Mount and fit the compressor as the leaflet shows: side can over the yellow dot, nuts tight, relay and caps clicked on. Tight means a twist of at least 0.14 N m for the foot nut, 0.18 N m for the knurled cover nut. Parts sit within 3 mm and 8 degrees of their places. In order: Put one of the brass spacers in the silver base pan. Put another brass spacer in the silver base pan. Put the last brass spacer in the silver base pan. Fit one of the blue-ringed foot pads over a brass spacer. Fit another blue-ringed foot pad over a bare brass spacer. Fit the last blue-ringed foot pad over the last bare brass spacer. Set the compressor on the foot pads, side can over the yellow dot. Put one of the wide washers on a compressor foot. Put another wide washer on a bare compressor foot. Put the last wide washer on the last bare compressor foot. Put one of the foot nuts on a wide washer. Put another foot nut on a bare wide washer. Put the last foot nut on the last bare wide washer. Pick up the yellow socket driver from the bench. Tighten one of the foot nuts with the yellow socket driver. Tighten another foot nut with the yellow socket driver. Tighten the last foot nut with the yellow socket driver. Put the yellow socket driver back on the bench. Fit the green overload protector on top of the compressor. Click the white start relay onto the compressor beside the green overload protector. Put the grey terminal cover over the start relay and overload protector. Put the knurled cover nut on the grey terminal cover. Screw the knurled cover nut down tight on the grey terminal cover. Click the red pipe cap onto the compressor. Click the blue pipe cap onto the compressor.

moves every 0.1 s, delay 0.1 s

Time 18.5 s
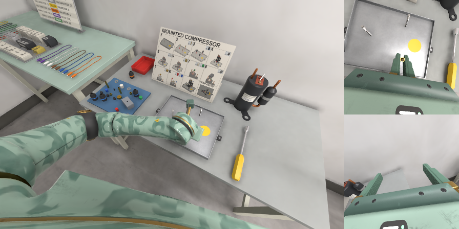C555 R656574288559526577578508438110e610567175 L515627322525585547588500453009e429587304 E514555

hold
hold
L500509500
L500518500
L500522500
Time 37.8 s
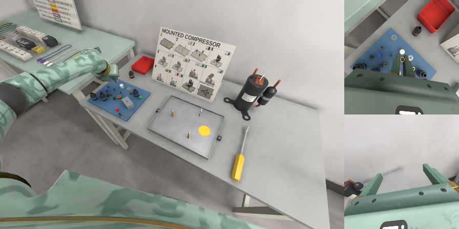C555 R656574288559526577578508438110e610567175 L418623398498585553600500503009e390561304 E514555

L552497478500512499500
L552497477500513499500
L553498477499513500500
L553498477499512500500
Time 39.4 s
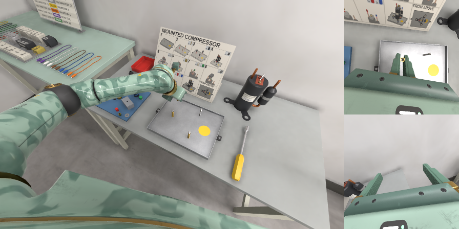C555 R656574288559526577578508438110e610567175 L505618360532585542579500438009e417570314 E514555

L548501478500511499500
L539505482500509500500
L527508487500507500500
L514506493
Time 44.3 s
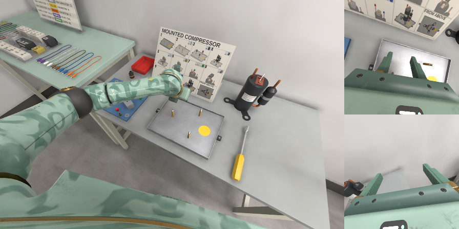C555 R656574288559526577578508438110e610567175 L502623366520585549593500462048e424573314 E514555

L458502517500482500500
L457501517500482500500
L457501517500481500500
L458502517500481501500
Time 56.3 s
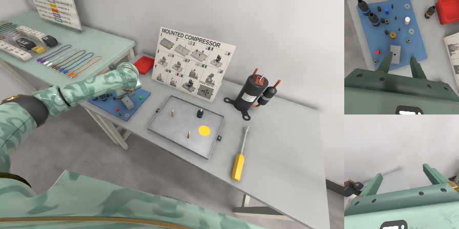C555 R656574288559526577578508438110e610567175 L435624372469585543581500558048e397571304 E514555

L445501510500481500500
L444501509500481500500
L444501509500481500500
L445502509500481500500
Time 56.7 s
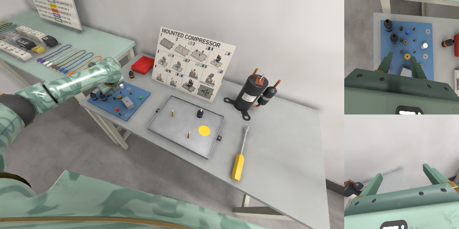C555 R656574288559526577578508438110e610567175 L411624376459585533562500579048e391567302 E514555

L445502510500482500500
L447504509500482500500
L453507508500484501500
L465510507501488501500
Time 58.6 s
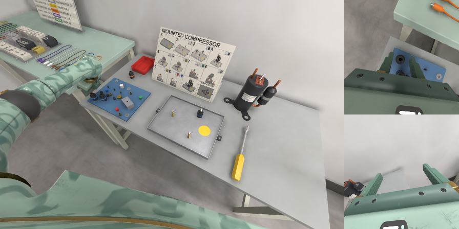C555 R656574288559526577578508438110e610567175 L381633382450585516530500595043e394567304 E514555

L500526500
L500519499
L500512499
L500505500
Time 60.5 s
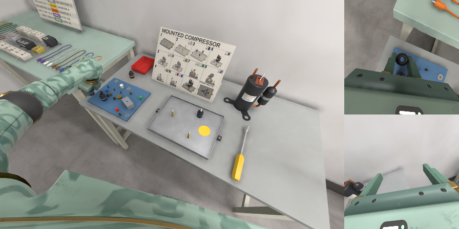C555 R656574288559526577578508438110e610567175 L381633382450585516531500595029e394567304 E514555

hold
hold
L513493496500504500500
L526487492500508500500
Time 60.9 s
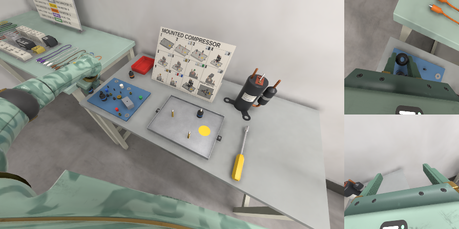C555 R656574288559526577578508438110e610567175 L381630382450585516530500595029e394566304 E514555

L538488488500512500500
L547492485500514500500
L552495482500516500500
L553497482499517500500
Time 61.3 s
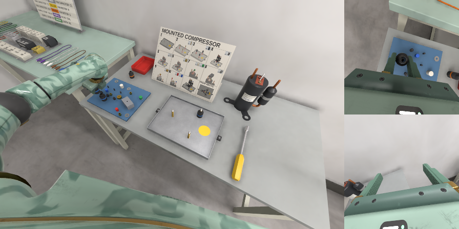C555 R656574288559526577578508438110e610567175 L396625378453585524545499589029e389566301 E514555

L553498481499517500500
L553497482500517500500
L554497482500517500500
L554498481500517500500
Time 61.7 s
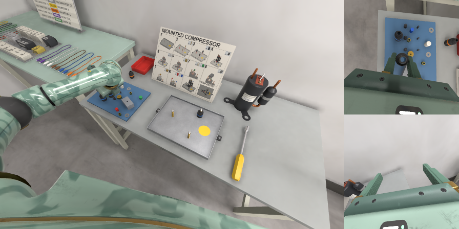C555 R656574288559526577578508438110e610567175 L418624370460585535565499576029e390568300 E514555

L554498481500517500500
L553497482500517500500
L554497482499516500500
L553497481500516500500
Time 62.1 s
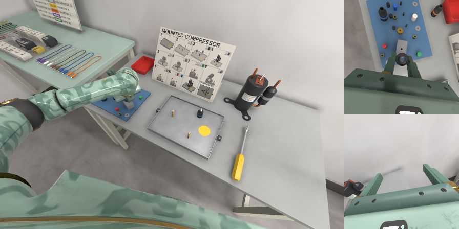C555 R656574288559526577578508438110e610567175 L441623363470585544582500557029e395572302 E514555

L554497481500517500500
L554497481500517500500
L553497481500517500500e527506509
L553497481500517500500
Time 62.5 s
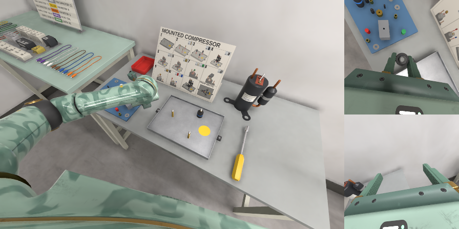C555 R656574288559526577578508438110e610567175 L464622355481585550593500536029e406576305 E514555

L553498481500517499500
L550501482500516499500
L541505485500513500500
L529508489500509500500
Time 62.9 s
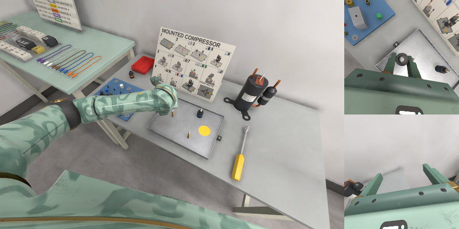C555 R656574288559526577578508438110e610567175 L485622347493585553599500513029e418579308 E514555

L515507494500505499500
hold
hold
hold
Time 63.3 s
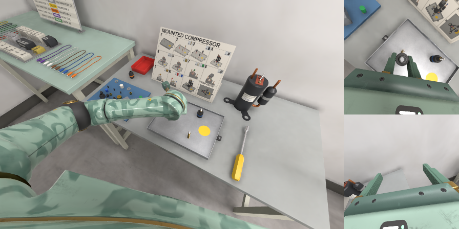C555 R656574288559526577578508438110e609567175 L494624344498585553600500504029e423581308 E514555

hold
hold
hold
L499499500
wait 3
L501501507
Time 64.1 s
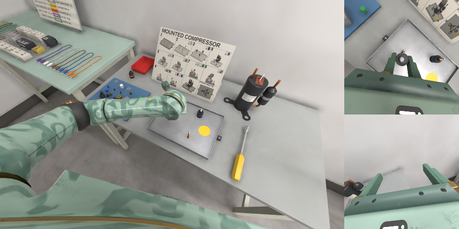C555 R656574288559526577578508438110e610567175 L493624345498585553600500504029e422581308 E514555

L503502515
L504503519
L504503517
L502503511
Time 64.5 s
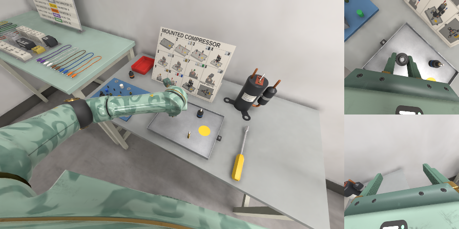C555 R656574288559526577578508438110e610567175 L494625351498585553600500504029e424580309 E514555

L501502504
L500502500
L499503499
L499505499
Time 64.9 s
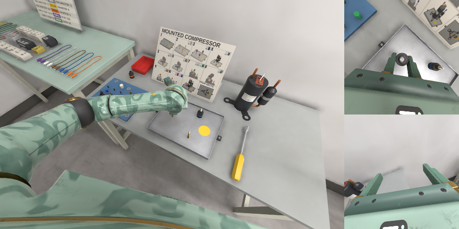C555 R656574288559526577578508438110e610567175 L495626353498585553600500504029e425579310 E514555

L500507500
L500508500
L500509500
L500510499
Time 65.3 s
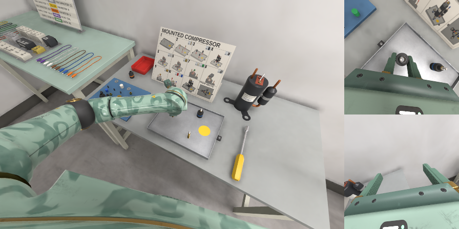C555 R656574288559526577578508438110e610567175 L495630353498585553600500504029e425580309 E514555

L500510499
L500506499
hold
hold
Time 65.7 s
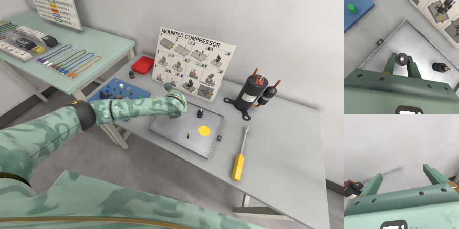C555 R656574288559526577578508438110e610567175 L495633352498585553600500504029e425581308 E514555

L500509500
L500519500
L500524500
L500521500
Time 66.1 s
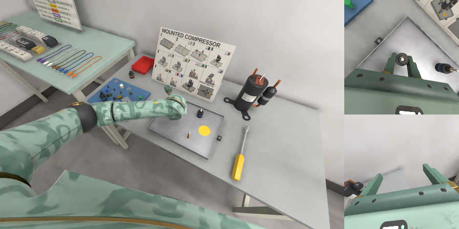C555 R656574288559526577578508438110e610567175 L495638353498585553600500504029e426582307 E514555

L499513499
hold
hold
hold
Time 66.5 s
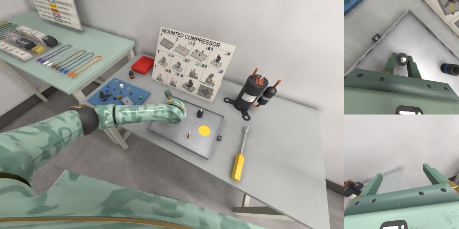C555 R656574288559526577578508438110e610567175 L495643352498585553600500504029e427584306 E514555

L500500500500500500519
hold
hold
hold
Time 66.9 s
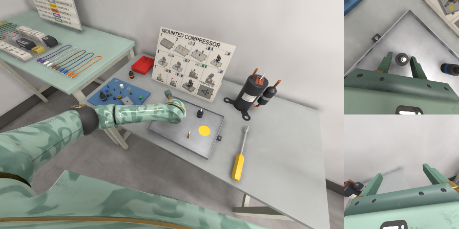C555 R656574288559526577578508438110e610567175 L495643352498585553600500504048e427584306 E514555

L500497500
L500487500
L500475500
L500468500
L498468500
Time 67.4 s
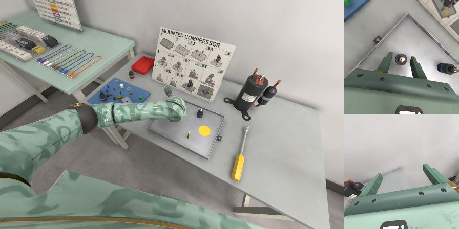C555 R656574288559526577578508438110e610567175 L495638352498585553600499504048e426583307 E514555

L492469504
L483472509
L468479514500501501500
L455487516500502501500
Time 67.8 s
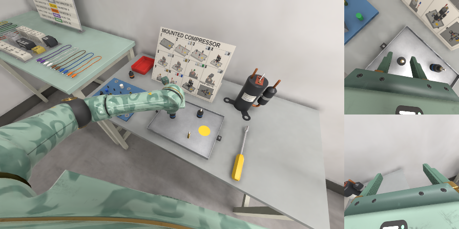C555 R656574288559526577578508438110e609567175 L491625354499585553600499504048e422578310 E514555

L448495516500502500500
L447499515500503500500
L447501515500503500500
L446502515500503500500
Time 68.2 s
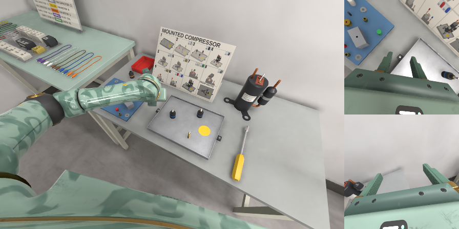C555 R656574288559526577578508438110e610567175 L474622360500585553600500501048e404572307 E514555

L446503514500503500500
L446502514500503500500
L446502514500504500500
L446502515500504500500
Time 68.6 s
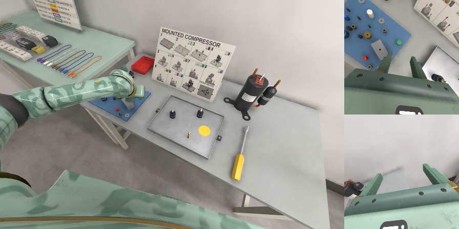C555 R656574288559526577578508438110e610567175 L449623367502585553600500496048e387565299 E514555

L446502515500503500500
L446502515500503500500
L446502514
L446502514500502500500
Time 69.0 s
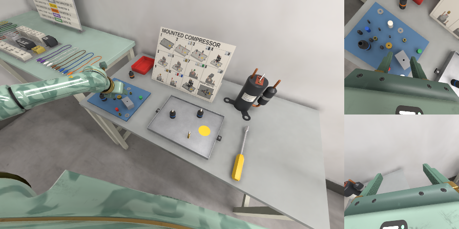C555 R656574288559526577578508438110e610567175 L426624373505585553600500490048e377558292 E514555

L447503514500502500500
L450505514500502500500
L459509511
L471512507
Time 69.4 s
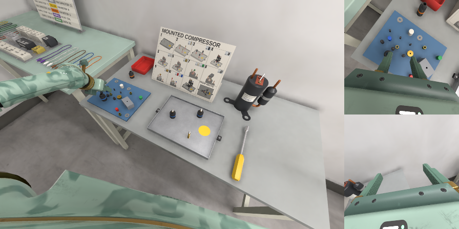C555 R656574288559526577578508438110e610567175 L404625379507585553599500488048e373554288 E514555

L485509503500501501500
hold
hold
hold
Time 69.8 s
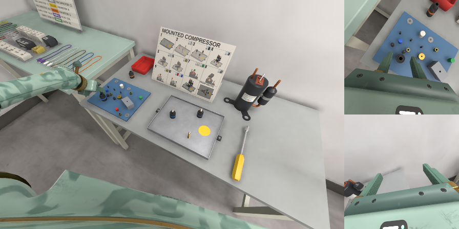C555 R656574288559526577578508438110e610567175 L396629381507585552599500486048e373555288 E514555

hold
L501512501500500500494
L501524502
L501529502
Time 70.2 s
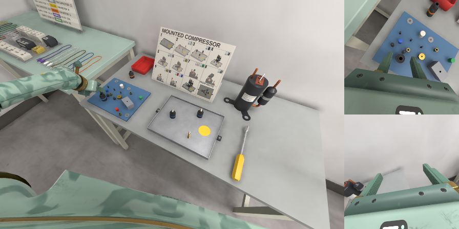C555 R656574288559526577578508438110e610567175 L396630382507585552599500486048e374556289 E514555

L500527501
L500520500501500499500
L500512500
L500505499
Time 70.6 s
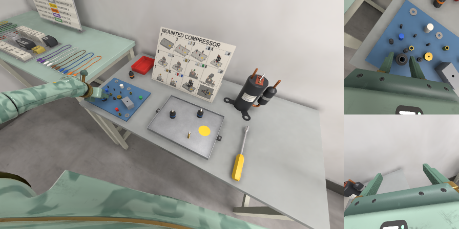C555 R656574288559526577578508438110e610567175 L396641382507585552599500486042e377561291 E514555

hold
L500500500
hold
L500499500500500500460
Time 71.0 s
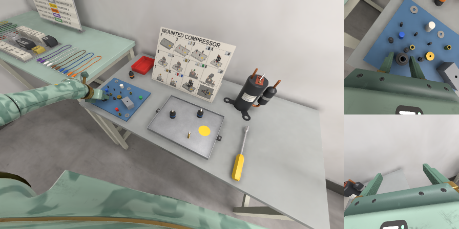C555 R656574288559526577578508438110e610567175 L396643382508585553599500486042e378562291 E514555

L500499500500500500460
L500499500500500500469
hold
hold
hold
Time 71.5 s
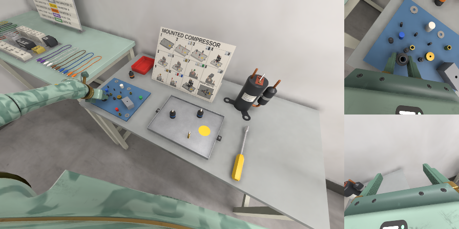C555 R656574288559526577578508438110e610567175 L396643382508585553599500486029e378562291 E514555

L500492500
L500479499
L499469499
L500468499
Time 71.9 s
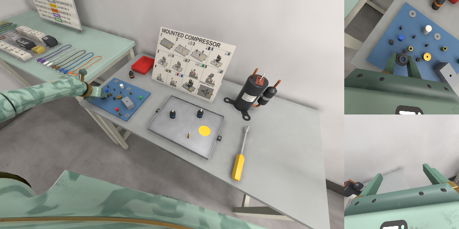C555 R656574288559526577578508438110e610567175 L396639382507584553599500486029e376560290 E514555

L500476500
L500488500
hold
hold
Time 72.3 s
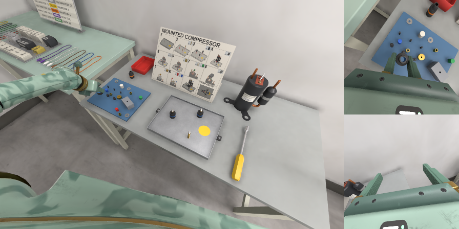C555 R656574288559526577578508438110e610567175 L396630382508585553599500486029e373555289 E514555

L510494494500503500500
L523488487500506500500
L535488480500510500500
L544492476500513500500
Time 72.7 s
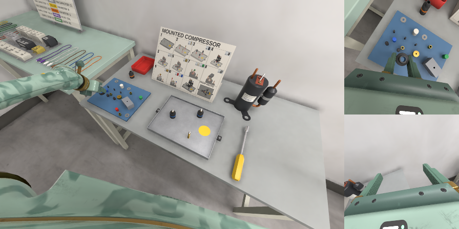C555 R656574288559526577578508438110e610567175 L403626379510584553598500481029e372554287 E514555

L548496474499514500500
L549497474499514500500
L549498473500515500500
L549498473500515500500
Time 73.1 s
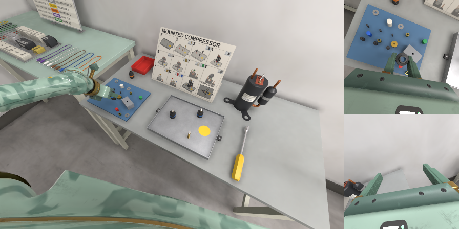C555 R656574288559526577578508438110e610567175 L422624368520585549592500462029e371553286 E514555

L549498473500514500500e505503507
L549497473499514500500
L548497474499515500500
L548498473499515499500
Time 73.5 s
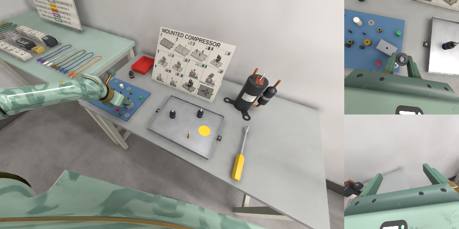C555 R656574288559526577578508438110e610567175 L443623357529585544582501443029e373555288 E514555

L548498473500514499500
L548497473500514500500
L548497473500514500500
L548497473500514500500
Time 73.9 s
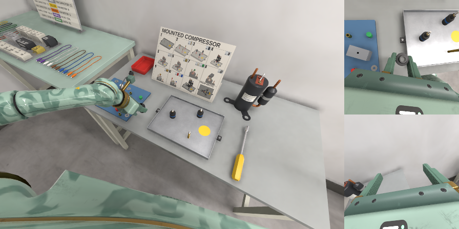C555 R656574288559526577578508438110e610567175 L463623346538585536569500427029e378560293 E514555

L547498473500514500500
L547497473500515500500
L547497472500515499500
L547497473500514500500
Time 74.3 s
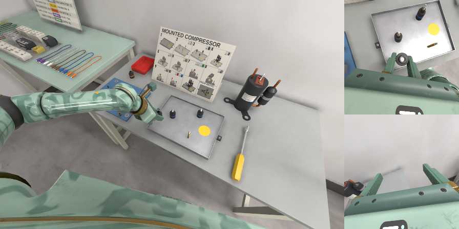C555 R656574288559526577578508438110e610567175 L483622335545585528552500415029e388566300 E514555

L547500473500514500500
L545502475500513500500
L535505480500511500500
L524508485500508500500
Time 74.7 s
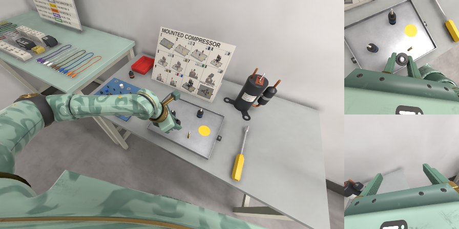C555 R656574288559526577578508438110e610567175 L503622324549585519535500406029e402572306 E514555

L513506492
L504502497
hold
hold
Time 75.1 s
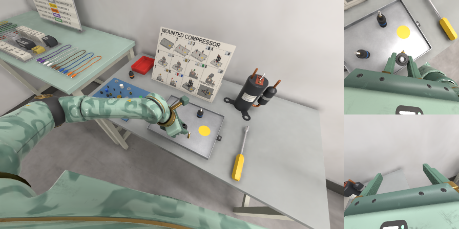C555 R656574288559526577578508438110e610567175 L507624321550585516530500404029e408574307 E514555

L507502500
L515504501
L518504501
L516503501
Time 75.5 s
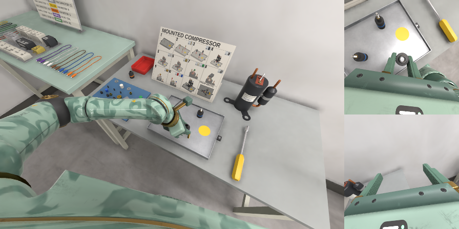C555 R656574288559526577578508438110e610567175 L511625321550585516530500404029e411576308 E514555

L510502500
L504502500
L500503500
L499503500
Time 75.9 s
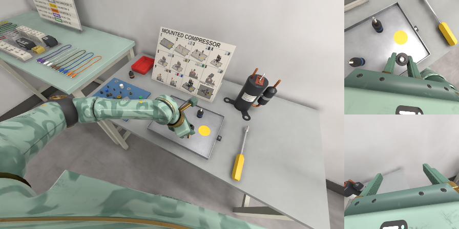C555 R656574288559526577578508438110e610567175 L515627322550585516530500405029e415577309 E514555

L500504499
L500507499
L500509500
L499509500
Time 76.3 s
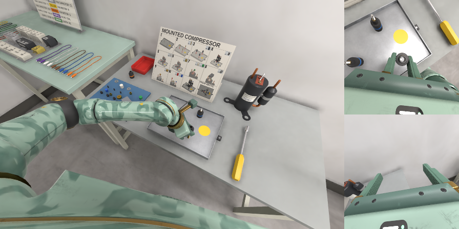C555 R656574288559526577578508438110e610567175 L515629321550585516530500405029e415578308 E514555

L500509500
L500509499
L500506499
hold
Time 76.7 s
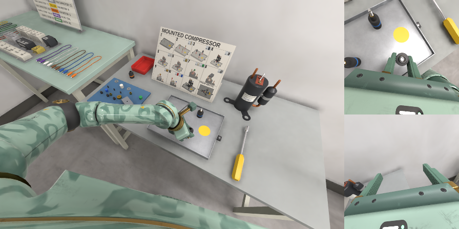C555 R656574288559526577578508438110e610567175 L515633321550585516530500405029e416579307 E514555

hold
hold
L500509500
L500519500
L500524500e502512491
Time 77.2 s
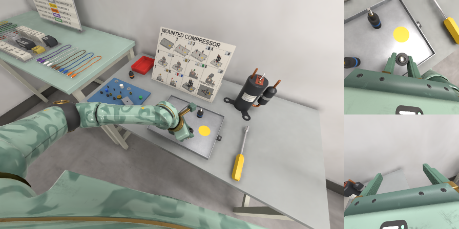C555 R656574288559526577578508438110e610567175 L515635321550585516530500405029e416580307 E514555

L500521500e502511491
L499513500
hold
hold
